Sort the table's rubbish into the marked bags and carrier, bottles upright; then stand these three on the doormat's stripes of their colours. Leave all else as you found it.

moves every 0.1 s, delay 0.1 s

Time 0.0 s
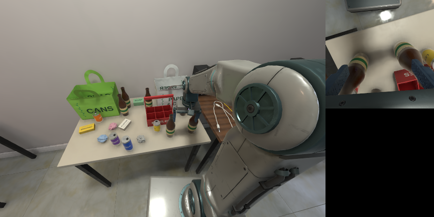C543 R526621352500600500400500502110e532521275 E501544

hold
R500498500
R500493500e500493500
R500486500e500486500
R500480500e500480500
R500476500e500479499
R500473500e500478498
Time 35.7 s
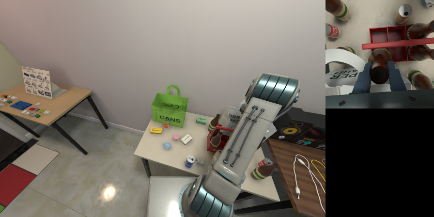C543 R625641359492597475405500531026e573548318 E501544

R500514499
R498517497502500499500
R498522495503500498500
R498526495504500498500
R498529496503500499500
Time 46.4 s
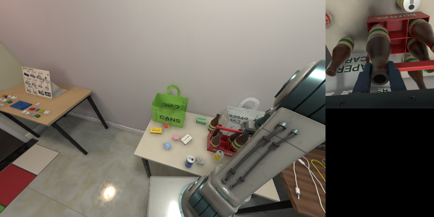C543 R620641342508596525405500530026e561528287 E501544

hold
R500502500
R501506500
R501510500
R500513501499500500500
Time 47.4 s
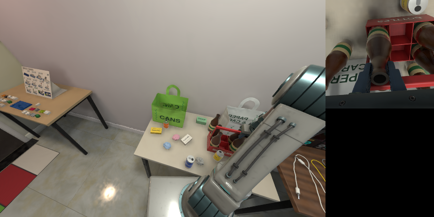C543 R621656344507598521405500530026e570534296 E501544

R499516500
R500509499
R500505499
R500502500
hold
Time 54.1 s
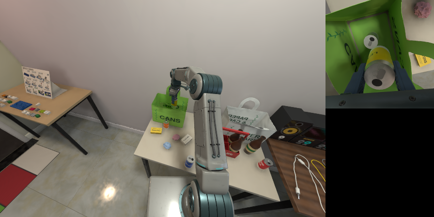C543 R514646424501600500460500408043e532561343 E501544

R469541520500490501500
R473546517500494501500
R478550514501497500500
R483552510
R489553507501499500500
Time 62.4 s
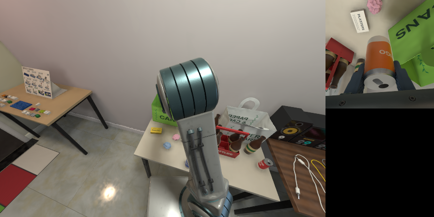C543 R532634380535592521448500586044e506530296 E501544

R518487535500520500500
R508492546500519500500
R500496552500518500500
R496500553500517500500
R496506551501518500500
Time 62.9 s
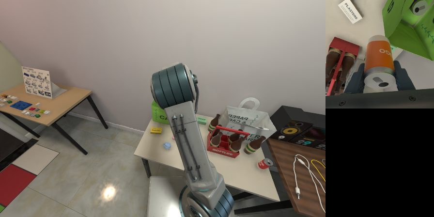C543 R538628400540592507480501598044e500544318 E501544

R499519544501518500500
R501533536501518500500
R503545525501517500500
R504552515501516500500
R504555507500514500500
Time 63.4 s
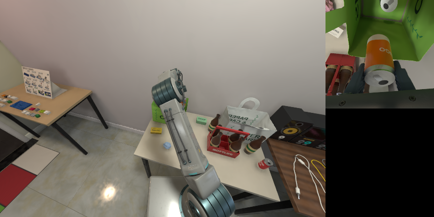C543 R538643418540591495512500599044e499567339 E501544

R504556505500511500500
R503557503501507500500
R501557501501504500500
R500556499500503500500
R500553500500502500500
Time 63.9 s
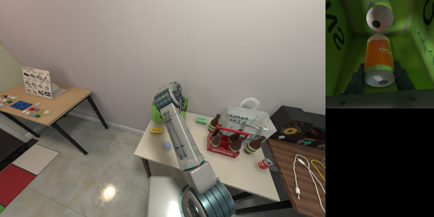C543 R539672420539591489526500596044e499585348 E501544

R500543500
R500529499500501500500
R500514500
R500505500
hold
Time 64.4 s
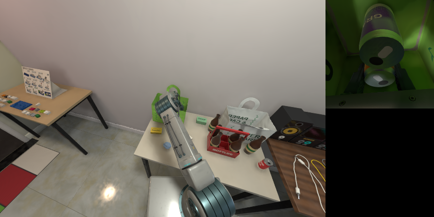C543 R539688420539591488529500596044e500594351 E501544

hold
hold
hold
R501500500500500500518
R501497500
R501484500
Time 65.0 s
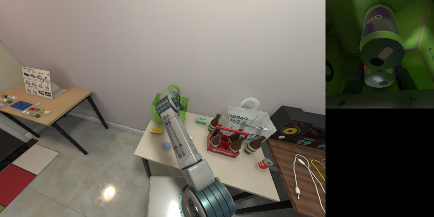C543 R539688420539591488529501596062e500594351 E501544

R500469500
R500455500
R500448499
R500444496500500501500
R499445492
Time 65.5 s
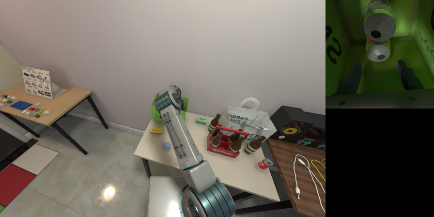C543 R539669420539591488529500596062e500580346 E501544

R499447484500499500500
R497452475500499500500
R496459465500499501500
R496468457500498502500
R495479450500497503500e492457458
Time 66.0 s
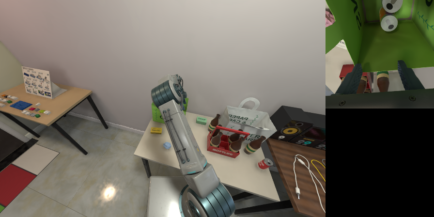C543 R538645408537592489527500596062e497558331 E501544

R495486446500497503500
R495493445500498503500
R494498445501498502500
R490504446501498502500
R485510449500497503500
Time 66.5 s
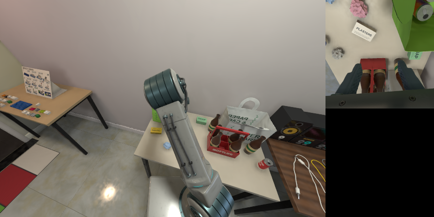C543 R535641380533594493522499597062e496540309 E501544

R478520460500497503500
R470531473500497503521
R464538489500497503500
R464541502500497503500
R464541511500498503500
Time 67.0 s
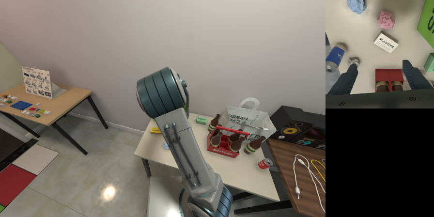C543 R521654366529596495517500599083e491541306 E501544

R463540516500498503500
R462538519501498503500
R462536522501497503500
R461533524
R460531526500498503500
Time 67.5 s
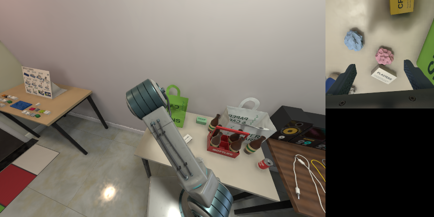C543 R502674375525597497513500599083e480556317 E501544

R459528527501498503500
R462525528501497503500
R467520525
R475515520500499502500
R486508511
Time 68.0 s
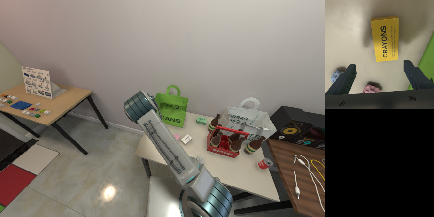C543 R483687388522598498510500600083e474571325 E501544

hold
hold
hold
hold
R502509501
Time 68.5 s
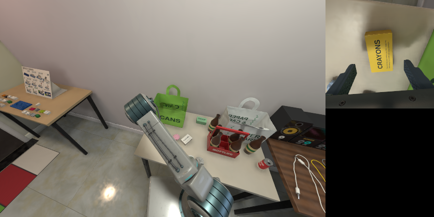C543 R481688390521598498509500600083e474572326 E501544

R503519502501499500500
R504526501
R503526500
R503522500
R502517500500500500463
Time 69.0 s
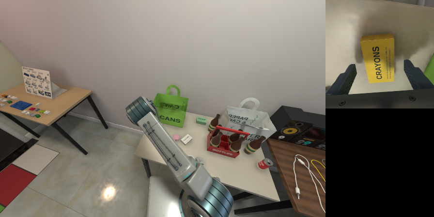C543 R482699391521598499509499600083e473579329 E501544

R501510499
R500504500
R500502500
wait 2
R501487499
R503471498500500501500
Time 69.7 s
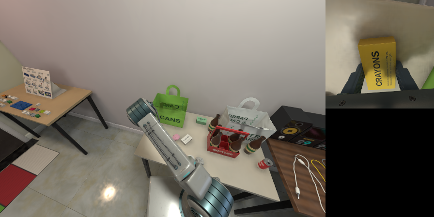C543 R482701391521598499509500600050e473580330 E501544

R514458492500501502500
R527458486500501502500
R540466481500502503500
R546474477500502503500
R550479476500502503500
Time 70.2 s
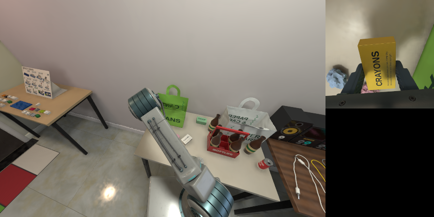C543 R495683384517599499511499599050e484560324 E501544

R550480477500502503500
R550479479500502503500
R551478482500502503500
R552477485500502503500
R553477489500502504500
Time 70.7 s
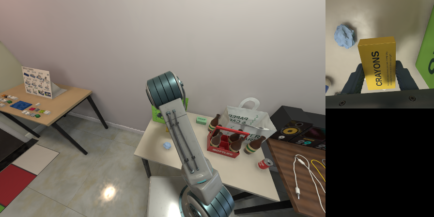C543 R520672374511599499514499599050e502545320 E501544

R553476494500502504500
R552476498500502503500
R552475503500502503500
R552475506500502503500
R552474509501502504500
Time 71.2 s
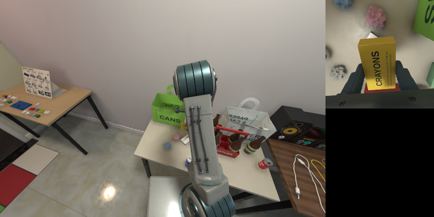C543 R547660372504600499517500599050e521537317 E501544

R552475511501502503500
R552476512501502503500
R553478512500502503500
R554481512500502504500
R554484511501502504500
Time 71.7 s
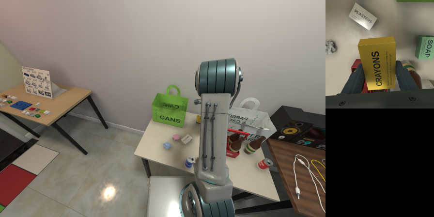C543 R574648377498600500520500598050e535538320 E501544

R555487511501502503500
R556490510501502503500
R557494511501502503500
R558497510501502503500
R558500510501502503500
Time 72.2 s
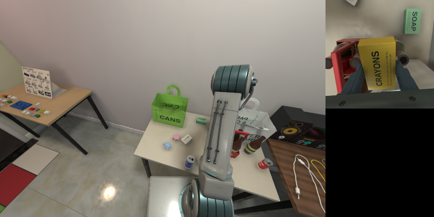C543 R602642383492600502524500597050e552547327 E501544

R557504509501502503500
R555511509501502504500
R553519509502502504500
R548530508502502503500
R540540506501502502500
